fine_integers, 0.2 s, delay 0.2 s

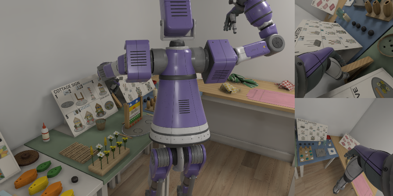R 302 -383 588, 0 0 -100, 100 0 0, 96, tips 15 -12 123, 21 106 124, 4 106 125, -13 107 122. L 646 299 100, 7 35 -93, -77 61 17, 19, tips 16 -30 126, 21 -64 127, 3 -64 128, -10 -40 66. Base. Camera -1110 313 799, 91 -14 -39, -15 -99 0
30167,-38345,58757,-22207,-22216,14,9600,1496,-1204,12306,2111,10565,12424,396,10633,12532,-1254,10669,12162,64619,29886,9954,-12242,26256,4335,1894,1566,-3010,12590,2122,-6432,12738,299,-6375,12792,-1010,-4039,6624,0,0,0

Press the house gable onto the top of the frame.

30091,-38323,58808,-22213,-22222,3,9600,1492,-1200,12307,2112,10562,12425,393,10631,12533,-1256,10666,12164,62228,27443,18241,-8125,27520,3781,396,1677,-5299,11893,2064,-5259,12416,422,-5454,12457,-1008,-4038,6632,1,-6,1
